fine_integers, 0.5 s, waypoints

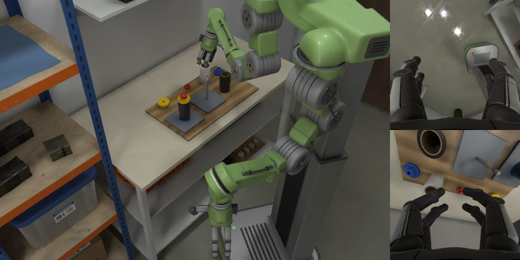R 171 -608 191, 17 -12 -98, 63 78 1, 33, tips 18 -26 146, 18 22 145, -18 22 145, -18 -22 145. L 378 334 224, 0 0 -100, -20 -98 0, 126, tips 18 74 147, 18 -74 147, -18 -74 147, -18 74 147. Base. Camera 595 976 1313, -16 -70 -69, -97 24 -2
17081,-60843,19080,9757,27722,-886,3280,1842,-2632,14577,1842,2248,14508,-1842,2248,14508,-1842,-2246,14535,37817,33426,22446,-31241,3148,2,12610,1842,7401,14657,1842,-7409,14653,-1842,-7409,14653,-1842,7409,14653,0,0,0

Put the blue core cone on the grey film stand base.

5780,-71098,11701,12971,25672,-1884,4362,1842,-2975,14637,1842,3032,14676,-1842,3032,14676,-1842,-2953,14695,37792,33399,22466,-31237,3148,11,12610,1842,7402,14656,1842,-7410,14652,-1842,-7410,14652,-1842,7410,14652,-1,-2,1
